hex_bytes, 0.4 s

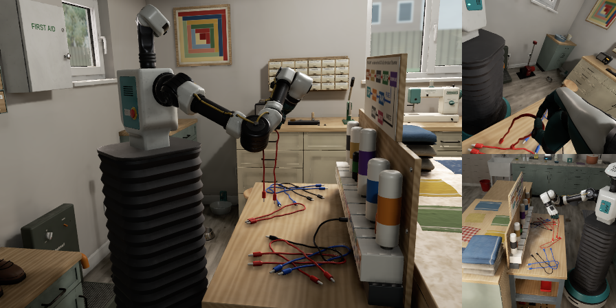R 157 258 1531, -24 96 -11, -40 1 92, 0, tips 18 36 107, 19 50 108, 7 45 63, -10 43 56, -22 42 51. Base. Camera 593, -1 22 98, 100 4 0

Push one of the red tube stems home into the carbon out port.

7DE7F78027FF8097FFFEA800800800800800800800800800800800800800800800A2BA186CE
